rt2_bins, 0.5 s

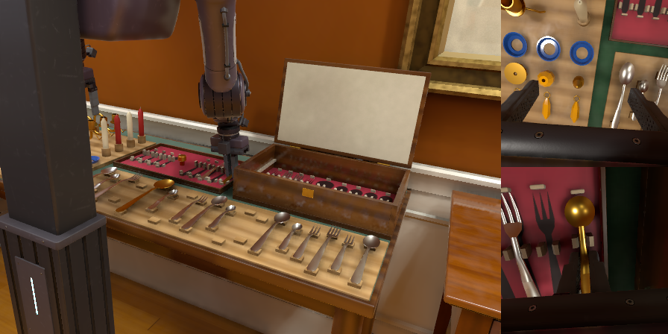R 485 -60 21, 5 -9 -99, -1 -100 9, 10. L 295 363 205, 14 5 -99, 3 -100 -5, 110. Base. Camera -560 -612 495, 85 40 -36, 44 -90 5

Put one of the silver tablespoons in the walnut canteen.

0 128 128 132 128 128 128 196 128 128 128 128 128 128 0 128 128 128
